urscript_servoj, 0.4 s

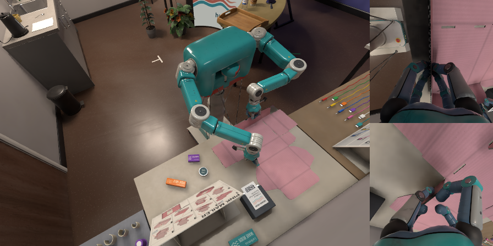R joints 81 39 -82 61 96 -74 -50, 587 -204 55, 1 9 -100, 5 99 9, 6, tips 0 -1 124, 19 0 91, 0 19 91, -20 0 91. L joints 78 22 -77 107 64 -89 -39, 385 4 61, 22 -2 -98, 72 68 15, 1, tips 0 6 122, 8 0 122, 0 -8 122, -7 0 123. Torso joints 401. Base. Camera 799 -632 1035, -53 21 -82, 51 85 -11
servoj([1.4165, 0.6776, -1.4290, 1.0720, 1.6810, -1.2981, -0.8657]) # right
rq_move(242) # right
set_thumb([0.000, -0.001, 0.124]) # right
set_index([0.019, 0.000, 0.091]) # right
set_middle([0.000, 0.019, 0.091]) # right
set_ring([-0.020, 0.000, 0.091]) # right
servoj([1.3582, 0.3917, -1.3353, 1.8612, 1.1223, -1.5619, -0.6724]) # left
rq_move(253) # left
set_thumb([0.000, 0.006, 0.122]) # left
set_index([0.008, 0.000, 0.122]) # left
set_middle([0.000, -0.008, 0.122]) # left
set_ring([-0.007, 0.000, 0.123]) # left
set_torso([0.401])
set_base([0.000, 0.000, 0.0000])

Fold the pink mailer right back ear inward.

servoj([1.3630, 0.6407, -1.3289, 1.0486, 1.7426, -1.2188, -0.9024]) # right
rq_move(244) # right
set_thumb([0.000, 0.001, 0.122]) # right
set_index([0.020, 0.000, 0.091]) # right
set_middle([0.000, 0.020, 0.091]) # right
servoj([1.3548, 0.3888, -1.3394, 1.8514, 1.1235, -1.5559, -0.6824]) # left
rq_move(255) # left
set_thumb([0.000, -0.015, 0.106]) # left
set_index([-0.024, 0.000, 0.095]) # left
set_middle([0.000, 0.022, 0.097]) # left
set_ring([0.026, 0.000, 0.094]) # left
